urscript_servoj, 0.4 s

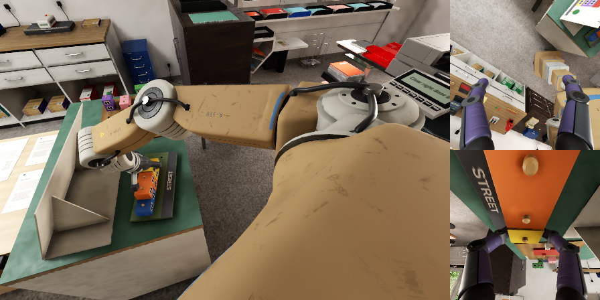R joints 81 -3 -127 44 -65 -11 105, 539 -253 82, 32 -40 -86, 77 64 -1, 42, tips 0 -29 146, 0 29 146. L joints 150 0 146 46 -44 115 -161, 383 428 629, 0 0 -100, 0 -100 0, 126, tips 0 75 146, 0 -74 147. Torso joints 658. Base. Head -56 49. Camera 61 -63 665, 37 -55 -75, -83 -56 0
servoj([1.4088, -0.0547, -2.2154, 0.7615, -1.1350, -0.1970, 1.8307]) # right
rq_move(170) # right
set_thumb([0.000, -0.029, 0.146]) # right
set_index([0.000, 0.029, 0.146]) # right
servoj([2.6133, 0.0017, 2.5419, 0.7947, -0.7607, 2.0004, -2.8165]) # left
rq_move(0) # left
set_thumb([0.000, 0.075, 0.146]) # left
set_index([0.000, -0.074, 0.147]) # left
set_torso([0.658])
set_base([0.000, 0.000, 0.0000])
set_head([-0.9742, 0.8478])

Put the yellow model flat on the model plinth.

servoj([1.4018, -0.0566, -2.2178, 0.7519, -1.1277, -0.1977, 1.8255]) # right
rq_move(165) # right
set_thumb([0.000, -0.031, 0.146]) # right
set_index([0.000, 0.032, 0.146]) # right
servoj([2.6119, 0.0022, 2.5419, 0.7929, -0.7599, 2.0012, -2.8155]) # left
